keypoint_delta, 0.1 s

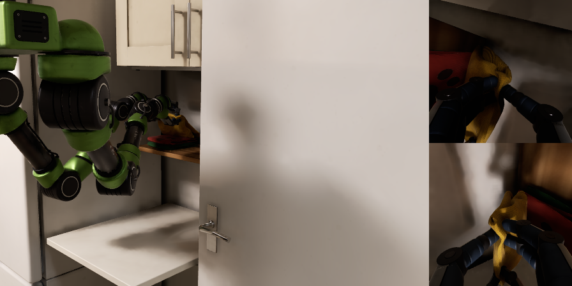R -148 190 1688, 42 42 81, -24 91 -35, 1, tips 0 -8 145, 12 10 146, -12 9 147. L -233 186 1766, 57 41 71, 9 -89 44, 1, tips 0 8 145, 12 -11 146, -12 -9 147. Camera 1492, 0 17 99, 100 -2 0

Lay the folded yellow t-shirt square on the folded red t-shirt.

R489515489498509496499501499t500510495i500493497m500490496 L491514488496511498497503502t500489495i500508497m500510496
